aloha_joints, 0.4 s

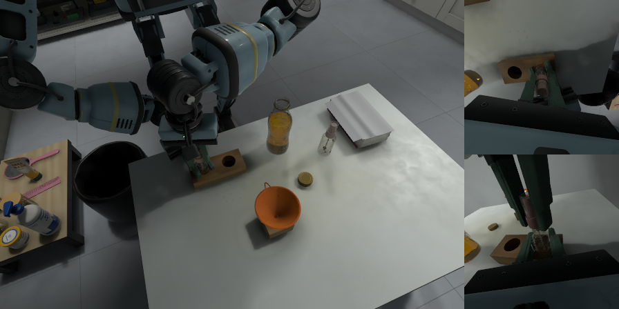R joints 93 27 -121 99 -44 -79 -58, 524 -88 47, 95 24 -21, 24 -97 0, 28. L joints 96 -6 -74 70 51 -94 48, 515 -90 94, -1 0 -100, -36 -93 0, 23. Torso joints 163. Base. Camera 862 -95 565, -56 14 -82, 35 93 -8
[1.680, -0.102, -1.296, 1.216, 0.889, -1.637, 0.837, 0.21, 1.621, 0.474, -2.112, 1.729, -0.764, -1.374, -1.015, 0.26, 0.163, 0.000, 0.000, 0.000]

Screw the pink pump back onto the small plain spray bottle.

[1.665, -0.107, -1.312, 1.182, 0.878, -1.601, 0.789, 0.12, 1.621, 0.474, -2.112, 1.728, -0.764, -1.373, -1.014, 0.18, 0.163, 0.000, 0.000, 0.000]
